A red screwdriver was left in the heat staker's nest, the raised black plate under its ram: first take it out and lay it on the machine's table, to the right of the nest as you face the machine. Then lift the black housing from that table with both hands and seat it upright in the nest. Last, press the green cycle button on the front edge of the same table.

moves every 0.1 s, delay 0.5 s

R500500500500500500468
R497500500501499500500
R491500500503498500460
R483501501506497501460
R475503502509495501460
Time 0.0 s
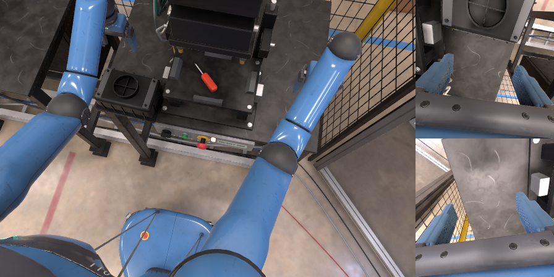C572 R583707350500600500402500521094e542670285 L429705393500600500402500521094e413669318

R467504503512493501460 L499499499
R460504503514492502473
R457504504515491502500
R456505505515490501500
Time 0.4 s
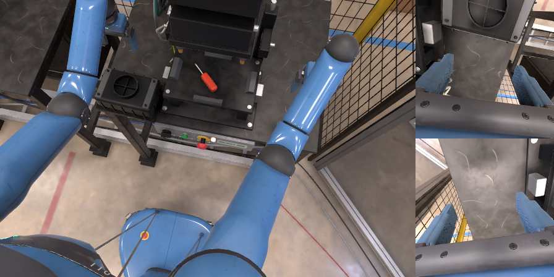C572 R580707351500600503402499519091e541672284 L429705393500600500402500521094e413669318

R456505506515489501500
R456505506514489501500
R455505507514489501500
R454506509513488501500
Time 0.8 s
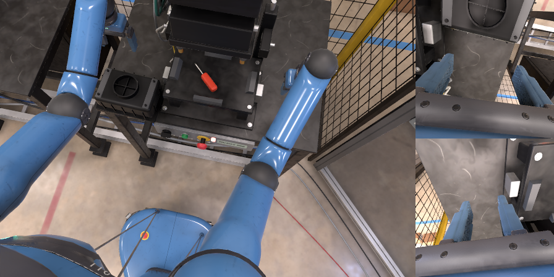C572 R565709352496597522400495507042e533683277 L429705393500600500402500521094e413669318

R454506510512487500500
R454506511512487500500
R453508514510486500500
R453509516508484500500
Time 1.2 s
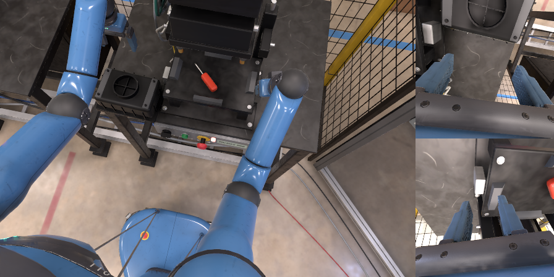C572 R545711355491590542401495489042e523694267 L429705393500600500402500521094e413669318

R458509517506485501500
R465509517503487502500
R474507515501490501500
R483504511500493501500
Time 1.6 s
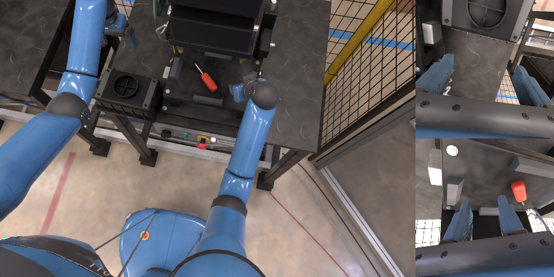C572 R524714360481581555405498469042e515699259 L429705393500600500402500521094e413669318

R491502505500496501500
hold
hold
hold
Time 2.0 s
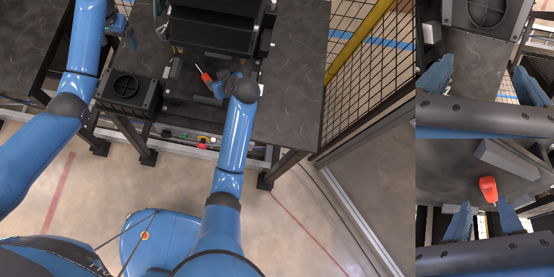C572 R506718368468577555414500449042e511699260 L429705393500600500402500521094e413669318

hold
R499502501
R499505503
R498507504
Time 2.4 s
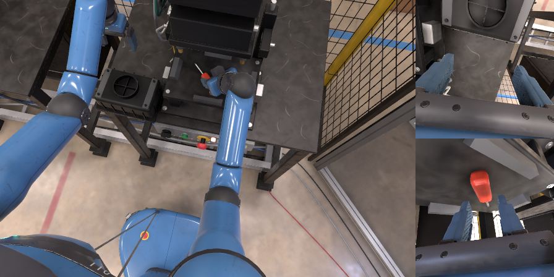C572 R503719370465577554416500445042e510698263 L429705393500600500402500521094e413669318

R497510504
R496512505
R496511505
R497508504
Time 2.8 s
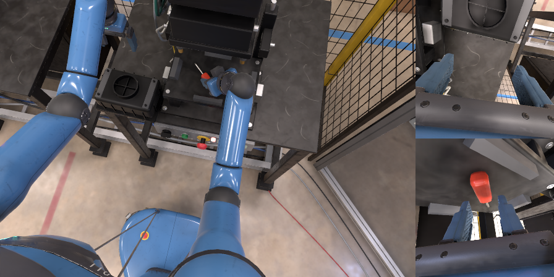C572 R503720371465577554416500445042e510698263 L429705393500600500402500521094e413669318

R498505502
R499502501
hold
hold
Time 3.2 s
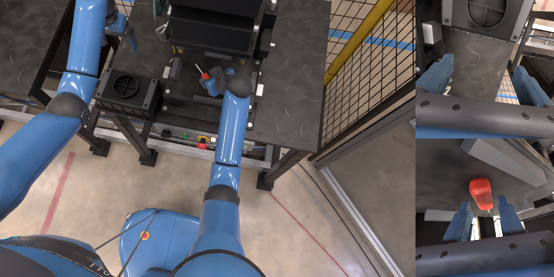C572 R501725373464577554416500445042e510697264 L429705393500600500402500521094e413669318

R500499499500500500460
R500500499500500500460
R500500500500500500460
hold
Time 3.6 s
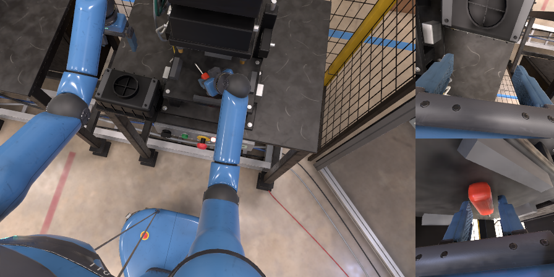C572 R501727374465576554416500445042e510697265 L429705393500600500402500521094e413669318

R500499500500500500464
hold
hold
hold
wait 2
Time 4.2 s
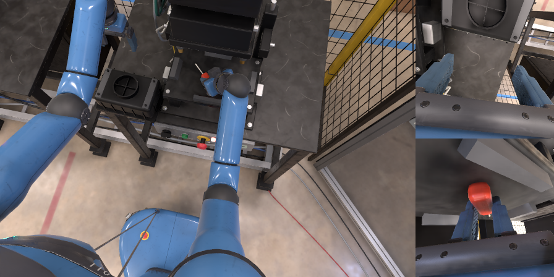C572 R501727374465576554416500445025e510697265 L429705393500600500402500521094e413669318

hold
R501497499
R504494497
R510489494500501500500
R518485490500502500500
R528484486500503501500
R536484484500503501500
R542485482501504501500
R546489481501504501500
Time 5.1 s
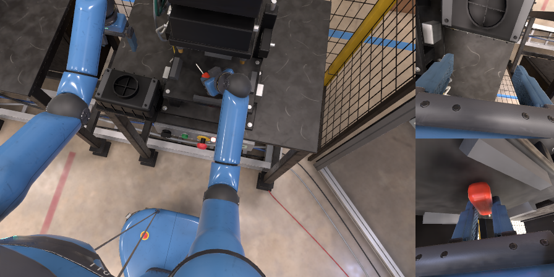C572 R502726373465577554416500445025e510697265 L429705393500600500402500521094e413669318

R547493481500504501500
R548497482500505501500
R548503483500505501500
R546510483500505500500
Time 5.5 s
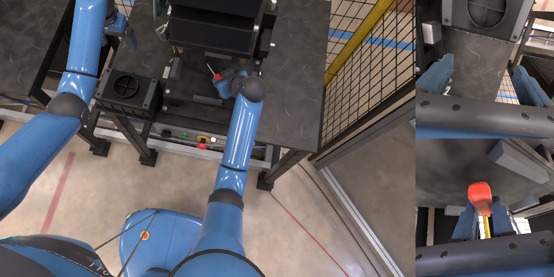C572 R513719368466576555414499449025e513698262 L429705393500600500402500521094e413669318

R544517485499505500500
R541524486499505500500
R538530489500505499500
R534537491500505498500
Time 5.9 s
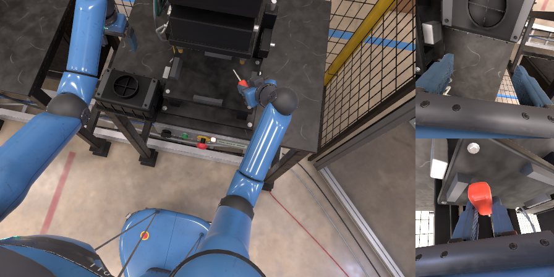C572 R534715359469575558411498455025e520699257 L429705393500600500402500521094e413669318

R528541494499504498500
R523544496499503498500
R518542498500503498500
R513539498
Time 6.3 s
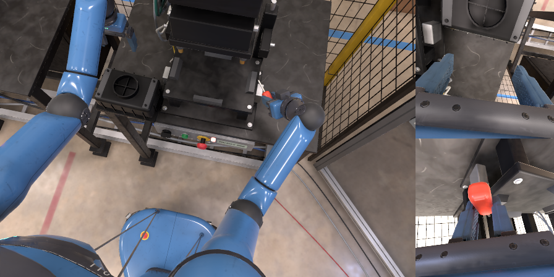C572 R554723352472575560408497461025e525699254 L429705393500600500402500521094e413669318

R508531499499501499500
R504521500499501499500
R502512500500501499500
R500506499500501500521
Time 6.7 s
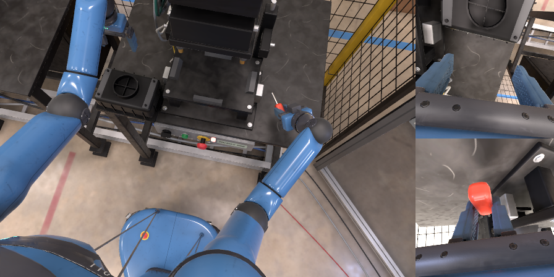C572 R567741349477576561406499466025e529698253 L429704393500600500402500521094e413669318

R499502499500500500500
hold
hold
R500500500
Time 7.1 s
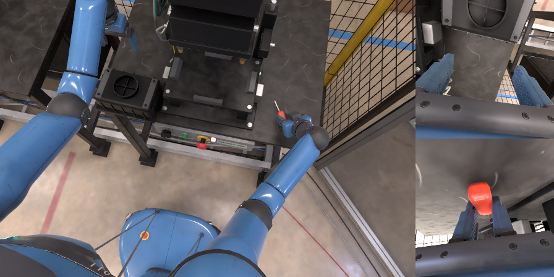C572 R571755349479577561405500469025e531697254 L429705393500600500402500521094e413669318

hold
hold
hold
R500496498
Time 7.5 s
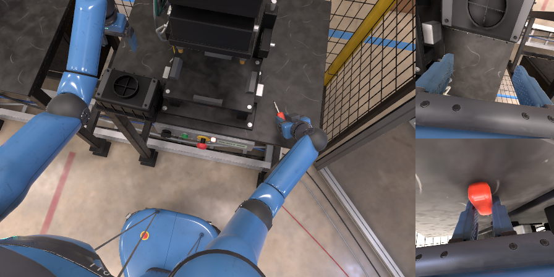C572 R571757349480576561405500469025e531697254 L429705393500600500402500521094e413669318

R501491497
R500483496501501500500
R498475494502503501500
R494466494503505502500
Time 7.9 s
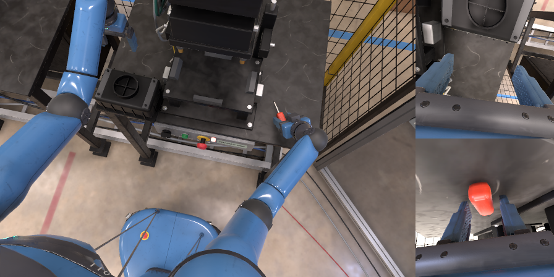C572 R571757349480577561405500469046e531697254 L429705393500600500402500521094e413669318

R489460494505506504460
R482459495506507505460
R475461495506508505460
R467466496505507505500
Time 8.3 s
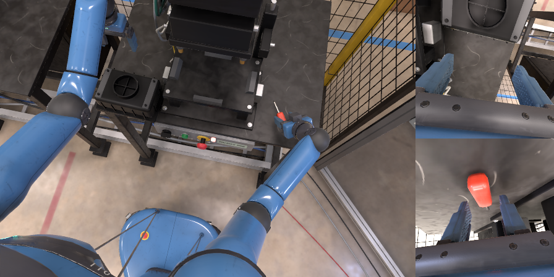C572 R571751348481576562405500470046e530698253 L429705393500600500402500521094e413669318

R460473497505504505460
R455480497504502505473
R452486497503501505500
R450491498502500504500
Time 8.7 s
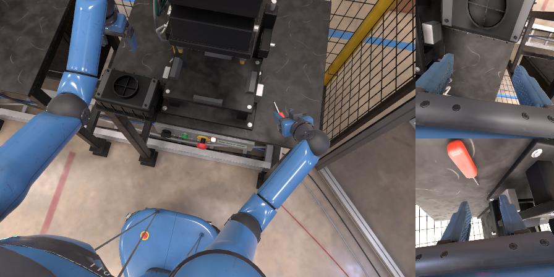C572 R565734345484570569402496480046e524702246 L429705393500600500402500521094e413669318

R449495499502499504500
R449499499502498504500
R449502499501498503500 L500500499500500500460
R449503499500498503500 L497503497502500499460
